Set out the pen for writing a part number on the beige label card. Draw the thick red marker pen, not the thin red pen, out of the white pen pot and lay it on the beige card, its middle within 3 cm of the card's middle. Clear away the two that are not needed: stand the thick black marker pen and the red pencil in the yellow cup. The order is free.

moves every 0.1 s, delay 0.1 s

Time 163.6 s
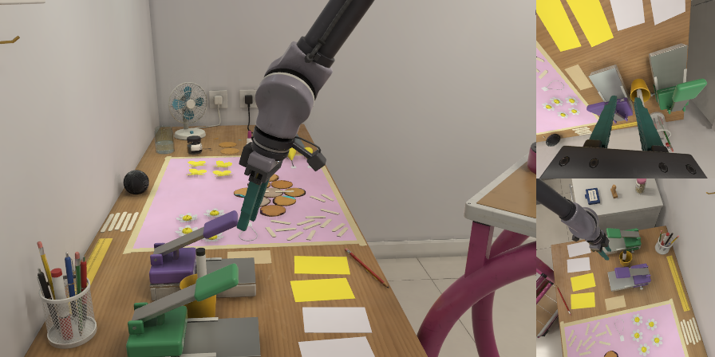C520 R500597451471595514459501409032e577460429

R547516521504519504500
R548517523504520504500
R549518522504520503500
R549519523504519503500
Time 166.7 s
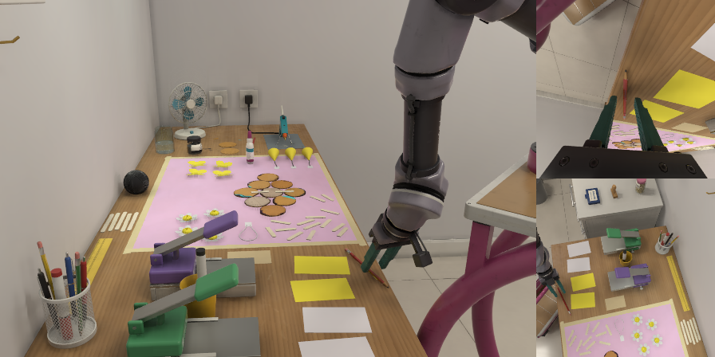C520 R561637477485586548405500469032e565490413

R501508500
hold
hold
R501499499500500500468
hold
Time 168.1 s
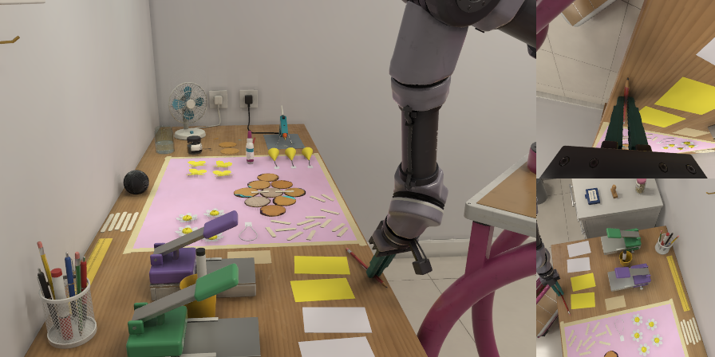C520 R561639476484586548405500469006e563493414

R483462501498508510500
R477457501497510514500
R474456500496511515500
R472456500495511515500
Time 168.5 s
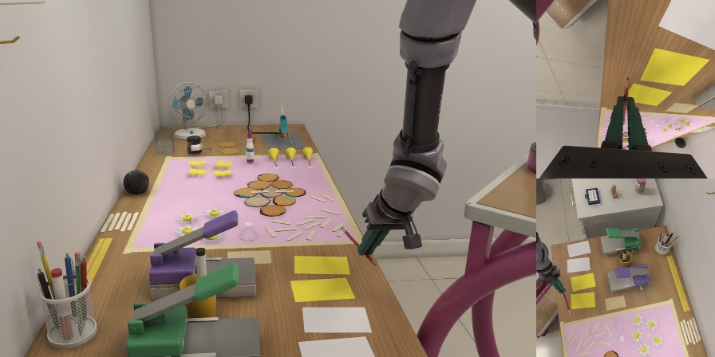C520 R554624476478586547403487479006e570477418

R470459498494511515500
R466461497493511515500
R463464496492511515500
R460466494491510514500
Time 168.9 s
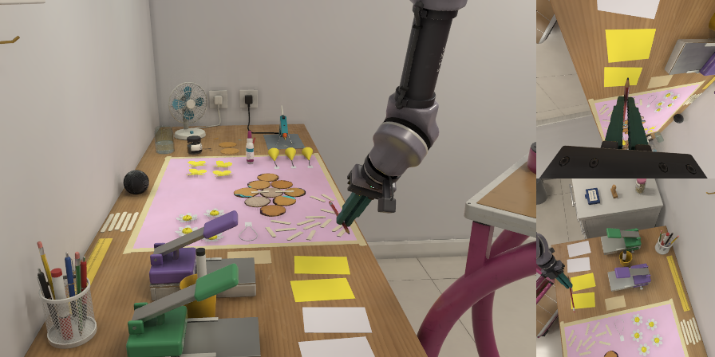C520 R542607476467584544406465496006e578461425

R458468493490510514500
R456469492489510514500
R455471491489510513500
R453472490488509512500
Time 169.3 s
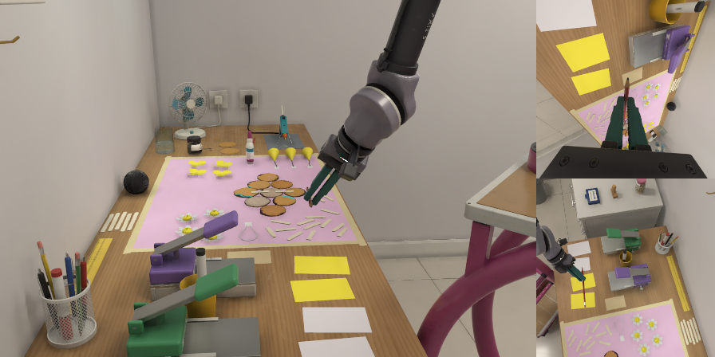C520 R524594473457582538416448516006e584452432

R452472489487509512500
R451473489487509512500
R450475488486509511500
R450476487485509510500
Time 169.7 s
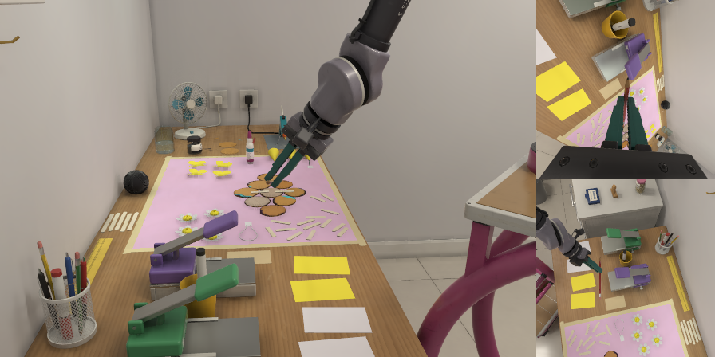C520 R504583469448580530429440537006e585449438

R452477488485508509500
R455479487484508509500
R457482487484508508500
R460485486483508507500
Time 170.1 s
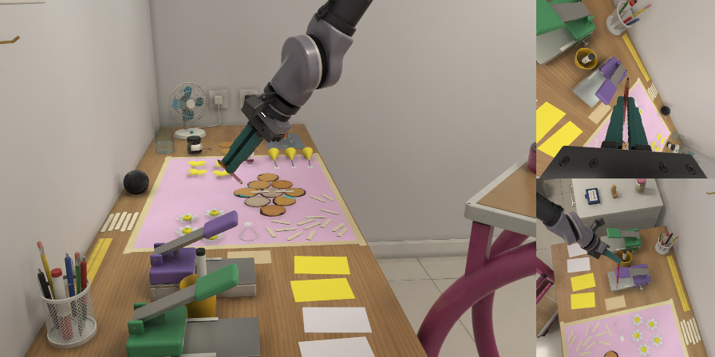C520 R484575465441578520443442558006e583450443

R462487485483508506500
R466490487483508506500
R471494486482507505500
R476499487482507504500
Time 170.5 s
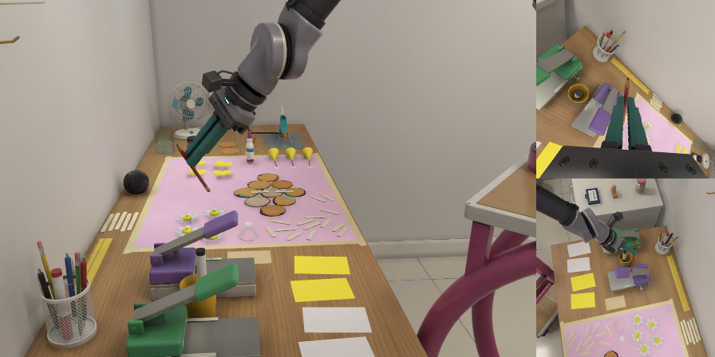C520 R468570459436576509456454577006e578453449

R481503485482507503500
R488511483482507502500
R494517484481507501500
R499521484481506500500
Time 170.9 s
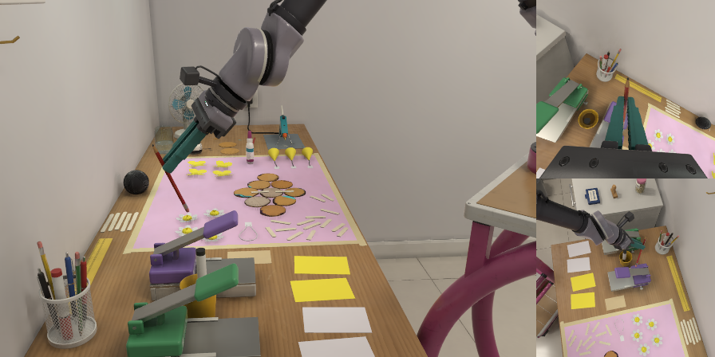C520 R460572453433574497467474590006e571457467

R503524483481506500500
R506525483482505499500
R506522486484505499500
R505517488487504498500
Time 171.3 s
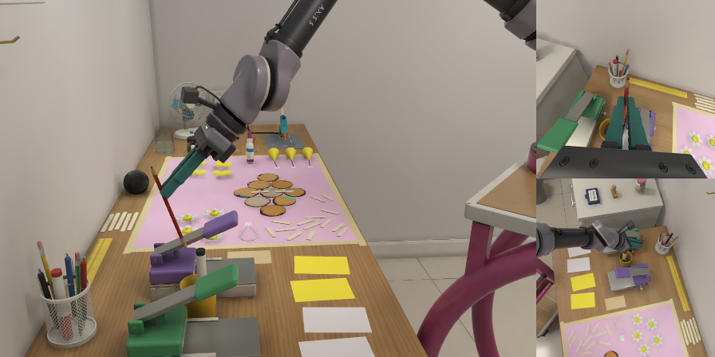C520 R460582447433572484475498597006e565470491

R504512492491503499500
R502506495
R502502498499500500500
hold
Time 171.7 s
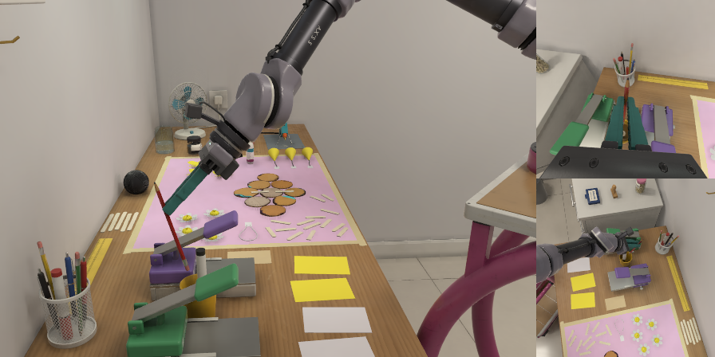C520 R461588443433570477480512597006e563479501

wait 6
R501498499
hold
hold
hold
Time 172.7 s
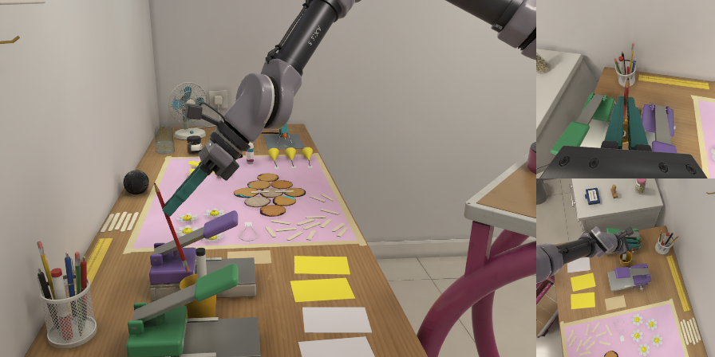C520 R461588443433571477480512597006e563479501

R502506499
R504514498
R505523497
R506528497
R507530496
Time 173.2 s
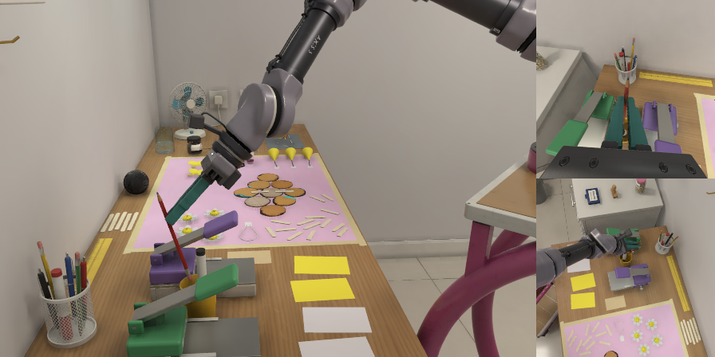C520 R462593442433571477480512597006e561484503

R507529496
R505524496
R504518497
R504513498
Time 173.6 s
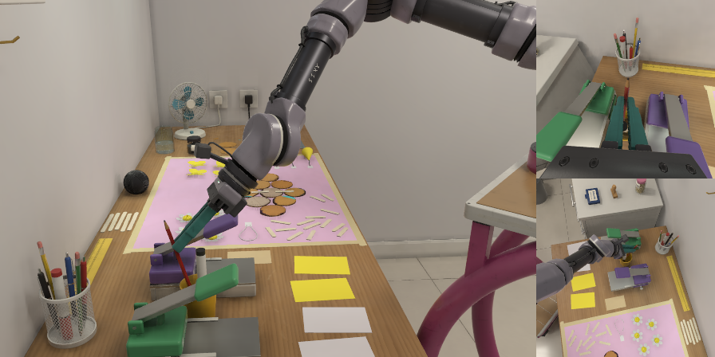C520 R464606441433571477480512597006e558496507

R503511499
R502506499
hold
hold
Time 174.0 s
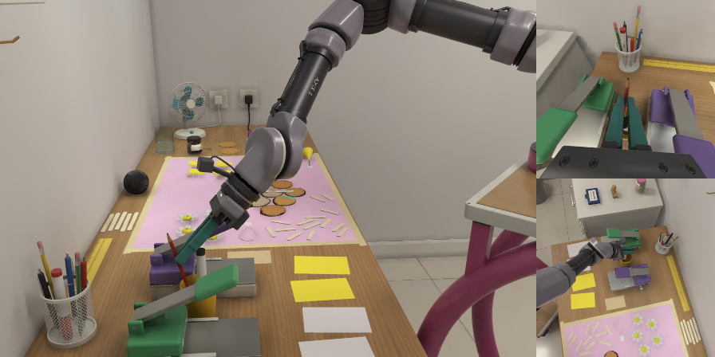C520 R465611441433571477480512597006e557501509

hold
R501499499500500500518
hold
hold
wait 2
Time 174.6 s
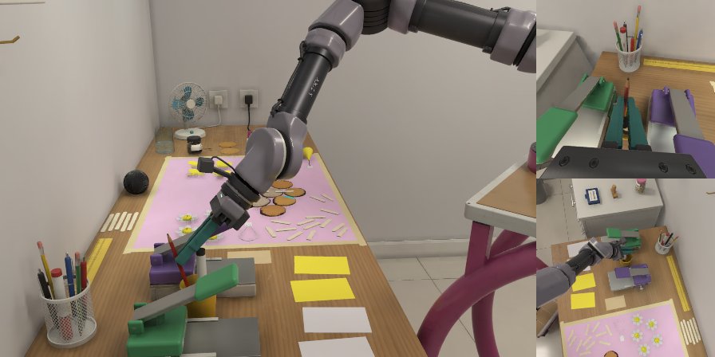C520 R465611440433571477480512597007e557501509

hold
hold
hold
hold
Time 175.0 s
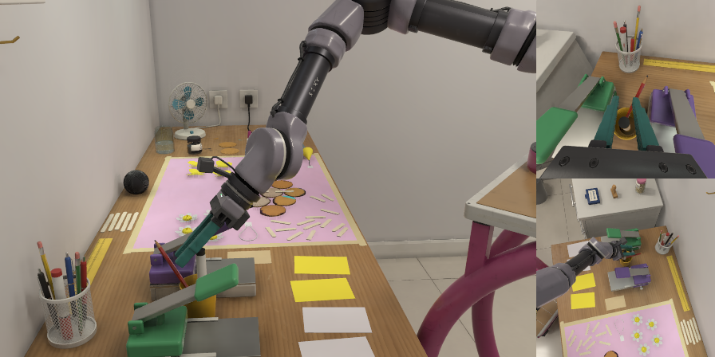C520 R465611440433571477480512597024e557501509

R505489501
R508479502500500500506
R511468504
R511463505
R503456507501502500500
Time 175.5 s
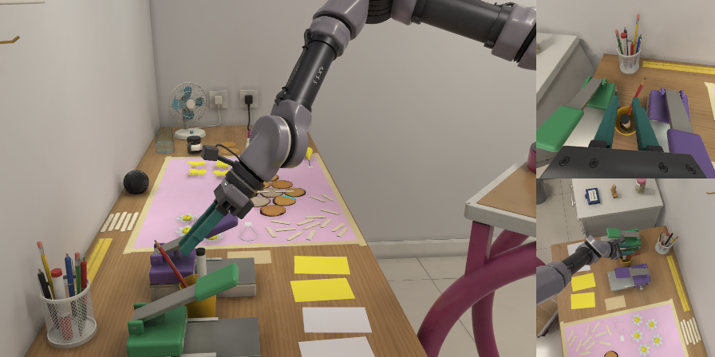C520 R468604441433571477480512597024e560494510

R493454506502504501500
R477460497502505501500
R462471490503505501500
R453480481503505501500
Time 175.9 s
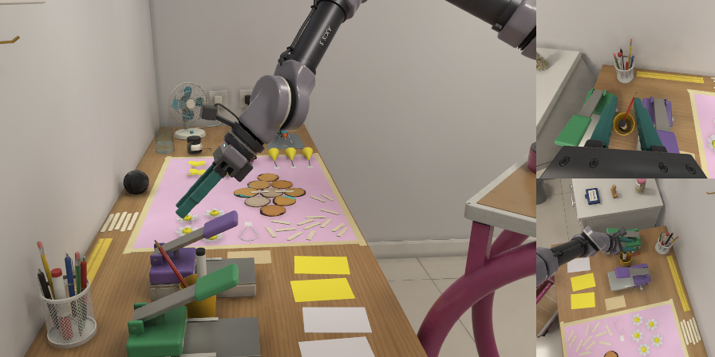C520 R465587443431570482484510598030e564478502

R451486478503505501500
R451492477502505501500
R451497477502505502500e481522450
R451503478503506502500e478536462
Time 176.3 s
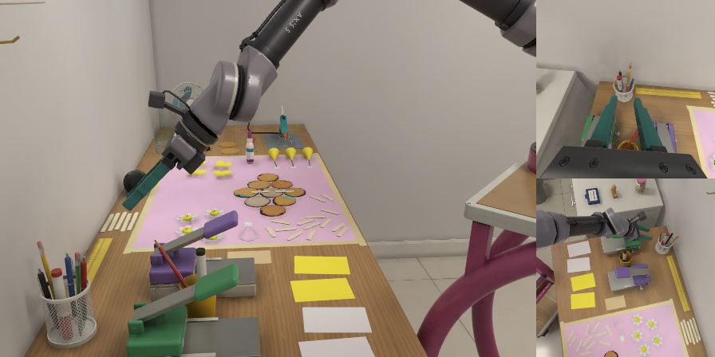C520 R442581434429570489491507599030e556479473

R453511481504506501500
R460521486504506501500
R467528491503506501500
R477525494502505502500
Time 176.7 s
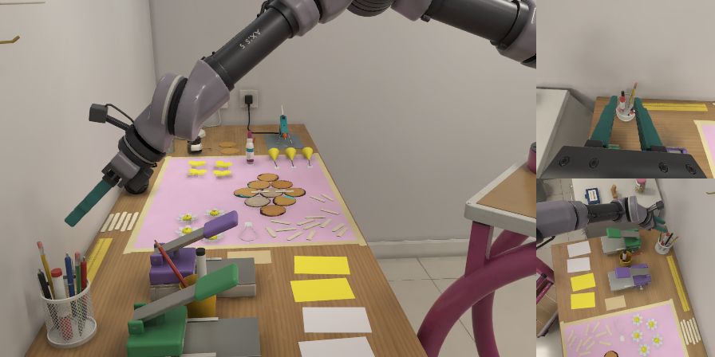C520 R425585427428569497498503600030e549494465

R485519497502504501500
R493508499
hold
hold
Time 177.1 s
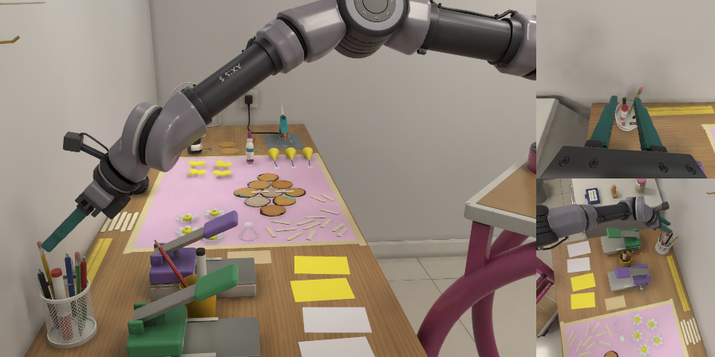C520 R418593425428569503503500600030e545508459

hold
hold
R501499500
hold
hold
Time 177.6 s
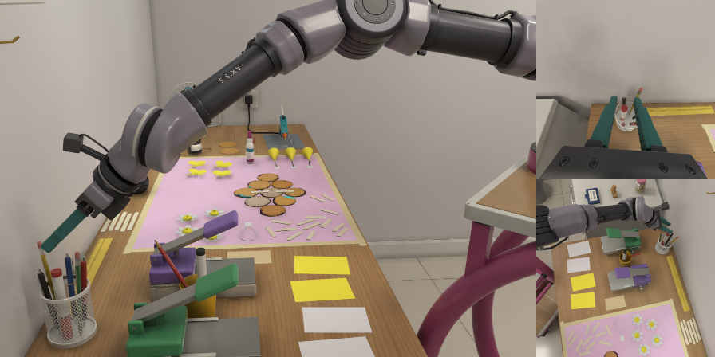C520 R418593425427569503504500600030e545509459

hold
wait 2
R501508501500501501500
R500519501
R501527500500501501500
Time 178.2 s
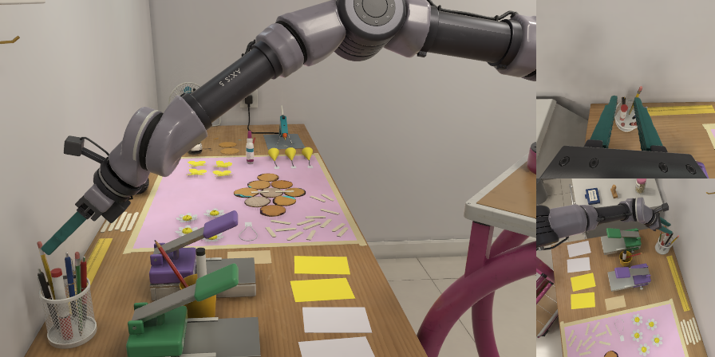C520 R418596425427568503504500600030e545509458

R501526500
R502521500500501500500
R501517501500501500500
R501514500
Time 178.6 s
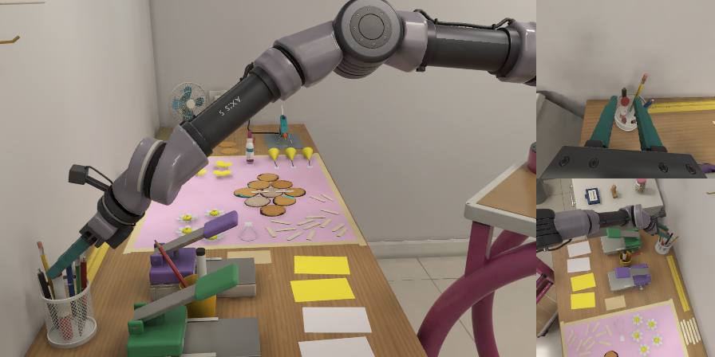C520 R418606426427568504506500600030e544517456

R501513500
R502507500
hold
R501498499
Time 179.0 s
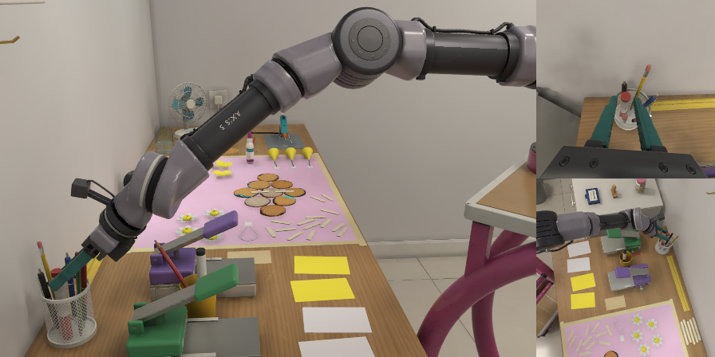C520 R418611426427568504506500600030e544521454

R501498499500500500470
hold
hold
hold
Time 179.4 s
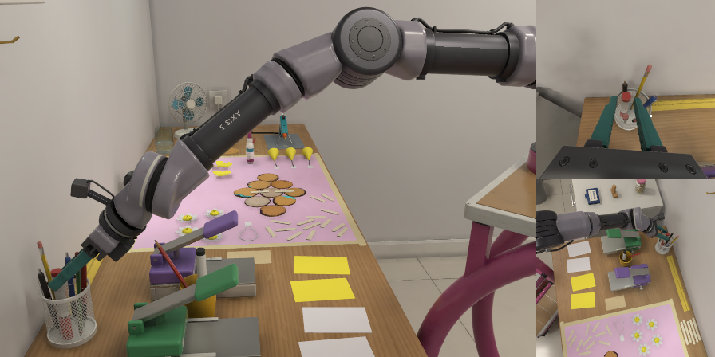C520 R418611425427568504506500600025e544521454

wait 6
R501498501
hold
hold
hold
